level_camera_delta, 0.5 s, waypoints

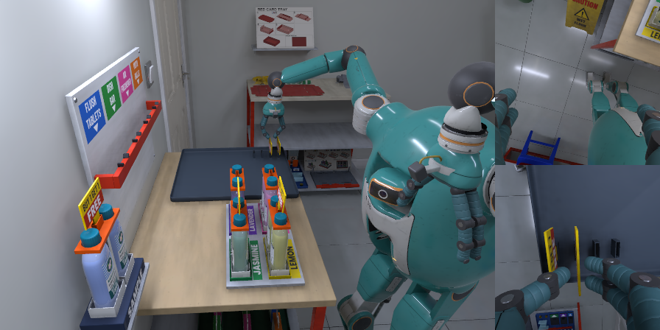R 104 568 1331, -5 100 0, -100 -5 -6, 15, tips 0 -17 145, 12 15 146, -12 15 146. L 320 360 458, 0 100 0, -31 0 95, 126, tips 0 75 145, 12 -74 147, -12 -74 147. Base. Camera 676, 0 47 88, 100 0 0

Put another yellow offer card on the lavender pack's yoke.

R499525500500500500492t500504500i500495501m500495501 B500500500
